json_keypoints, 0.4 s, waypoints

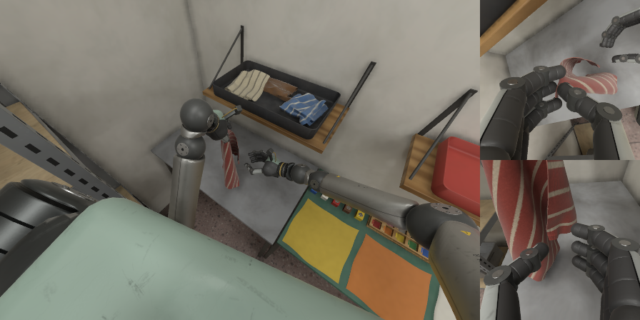R 559 161 174, 15 92 -37, 99 -17 0, 27, tips 0 -23 145, 23 22 147, 0 22 146, -23 22 147. L 519 258 372, 61 6 -79, -56 -68 -48, 0, tips 0 6 143, 23 -3 144, 0 -11 147, -23 -3 144. Base. Head 23 54. Camera 122 28 827, 53 22 -82, 39 -92 0
{"right": {"points": [540.4, 50.8, 217.8, 535.7, 164.8, 173.9, 582.2, 156.9, 173.7], "thumb": [0.0, -23.1, 144.7], "index": [23.0, 22.2, 146.8], "middle": [0.0, 21.7, 146.2], "ring": [-23.0, 22.2, 146.6]}, "left": {"points": [446.1, 250.6, 467.0, 513.5, 251.3, 367.2, 524.6, 264.9, 376.8], "thumb": [0.0, 5.8, 142.6], "index": [23.0, -2.7, 144.3], "middle": [0.0, -11.2, 146.9], "ring": [-23.0, -3.0, 143.5]}, "base": [0.0, 0.0, 0.000], "head": [0.397, 0.950]}

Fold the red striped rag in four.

{"right": {"points": [519.1, 76.8, 205.3, 528.3, 190.3, 161.8, 569.8, 178.8, 161.7], "thumb": [0.0, -18.4, 143.6], "index": [23.0, 18.3, 146.7], "middle": [0.0, 19.6, 146.2], "ring": [-23.0, 19.5, 146.4]}, "left": {"points": [446.1, 250.7, 467.0, 513.5, 251.4, 367.2, 524.7, 264.9, 376.8], "thumb": [0.0, -1.4, 138.9], "index": [23.0, -3.5, 144.4], "middle": [0.0, -2.6, 143.5]}, "base": [-0.1, 0.1, 0.000], "head": [0.395, 0.948]}
